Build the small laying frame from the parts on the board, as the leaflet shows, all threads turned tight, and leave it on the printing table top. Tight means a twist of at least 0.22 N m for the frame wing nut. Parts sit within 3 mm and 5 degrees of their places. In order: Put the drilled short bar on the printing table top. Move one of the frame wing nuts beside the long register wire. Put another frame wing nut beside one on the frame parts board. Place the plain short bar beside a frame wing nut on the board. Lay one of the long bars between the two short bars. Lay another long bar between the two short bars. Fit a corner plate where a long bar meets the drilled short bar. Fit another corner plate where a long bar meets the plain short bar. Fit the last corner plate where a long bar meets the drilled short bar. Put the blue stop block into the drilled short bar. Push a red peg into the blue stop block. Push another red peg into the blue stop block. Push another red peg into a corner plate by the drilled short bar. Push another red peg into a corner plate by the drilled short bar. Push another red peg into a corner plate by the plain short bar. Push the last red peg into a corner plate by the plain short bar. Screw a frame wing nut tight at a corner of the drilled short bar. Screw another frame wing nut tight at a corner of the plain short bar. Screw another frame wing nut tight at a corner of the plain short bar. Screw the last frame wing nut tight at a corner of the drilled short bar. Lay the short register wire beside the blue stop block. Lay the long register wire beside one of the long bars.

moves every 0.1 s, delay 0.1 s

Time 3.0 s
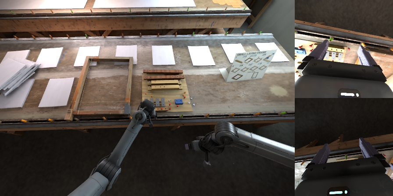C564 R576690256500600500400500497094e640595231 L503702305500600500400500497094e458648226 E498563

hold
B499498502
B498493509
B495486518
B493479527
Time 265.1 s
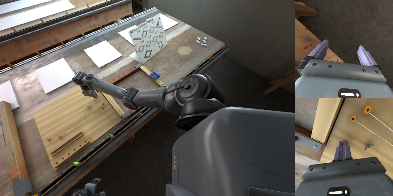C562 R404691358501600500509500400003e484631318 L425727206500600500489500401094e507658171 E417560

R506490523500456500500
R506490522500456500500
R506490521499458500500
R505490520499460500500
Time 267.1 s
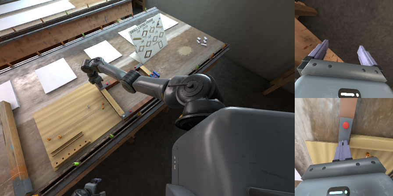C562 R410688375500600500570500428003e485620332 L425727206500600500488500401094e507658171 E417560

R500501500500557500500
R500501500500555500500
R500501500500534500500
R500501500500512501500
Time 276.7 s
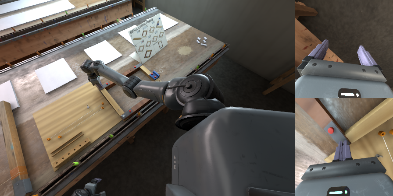C562 R410689375500600500500500400003e485625328 L425727206500600500488500401094e507658171 E417560

R499501500500560500500
R499501500500559500500
R499501500500560500500
R500501500500560500500
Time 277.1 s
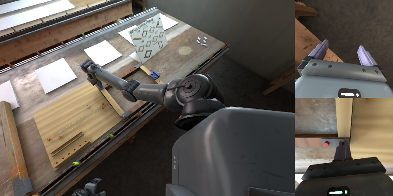C562 R410689375500600500421500438003e484626324 L425727206500600500488500401094e507658171 E417560

R500501500500559500500
R500501500500559500500
R500501500500559500500
R501501500500551500533
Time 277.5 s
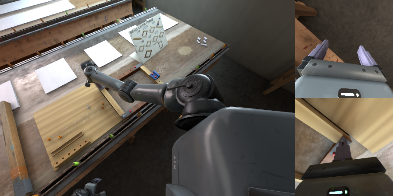C562 R410689375500600500403500523003e480622322 L425727206500600500488500401094e507658171 E417560

R501500500500509500500
R501500500500464500500
R501500500500445500500
R500500500500441500500
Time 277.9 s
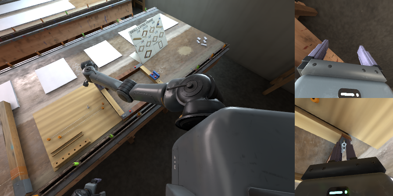C562 R410689375500600500400500495033e481624323 L425727206500600500488500401094e507658171 E417560

R499500500500441500500
R500500500500442500500
R501500501499442500500
R500500501499441500500
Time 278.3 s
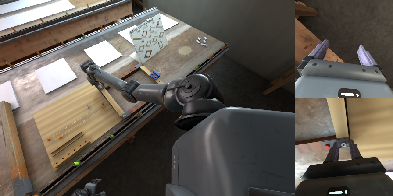C562 R410689375501600500442501418036e485627325 L425727206500600500488500401094e507658171 E417560

R499500500499442501500
R499500500500442501500
R500500500500442500500
R500500499500442500464
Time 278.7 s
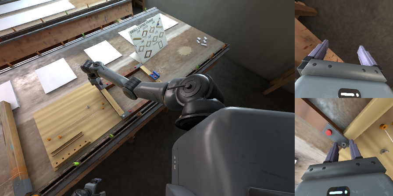C562 R410689375500600500528500404036e485624329 L425727206500600500488500401094e507658171 E417560

R500499500500442500500
R500500500499450500500
R500500500499492500500
R500500500500536500500
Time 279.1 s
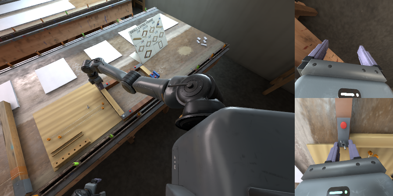C562 R410689375500600500575500434016e485619333 L425727206500600500488500401094e507658171 E417560

R501501499500555500500
R501501499500559500500
R501501499500560500500
R501501499500560500500
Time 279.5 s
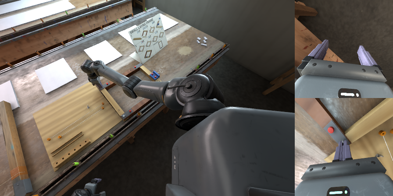C562 R410689375500600500500500400003e486625328 L425727206500600500488500401094e507658171 E417560

R501501499500560500500
R501501499500559500500
R501501499499559500500
R500501499500560500500
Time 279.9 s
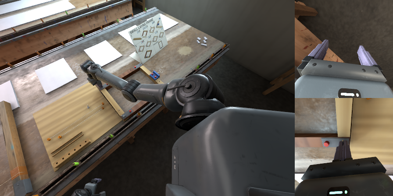C561 R410689375500600500422500438003e484626324 L425727206500600500488500401094e507658171 E417560

R500501499500560500500
R500501499500560500500
R501501499500560500500
R501501499500551500533
